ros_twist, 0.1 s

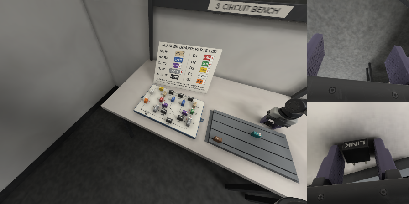R 189 -770 -5, 0 0 -100, -92 -39 0, 47. L 526 452 263, 0 0 -100, 64 -77 0, 94. Base. Head -25 52. Camera 228 -32 553, 56 -26 -79, -42 -91 0

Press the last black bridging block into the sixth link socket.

right_twist: {linear: {x: 0.000, y: 0.000, z: 0.000}, angular: {x: 0.00, y: 0.00, z: 0.00}}
right_gripper: {position: 0.007}
left_twist: {linear: {x: 0.000, y: 0.000, z: 0.000}, angular: {x: 0.00, y: 0.00, z: 0.00}}
left_gripper: {position: 0.094}
cmd_vel: {linear: {x: 0.000, y: 0.000}, angular: {z: 0.00}}
head: {pan: 0.00, tilt: 0.00}
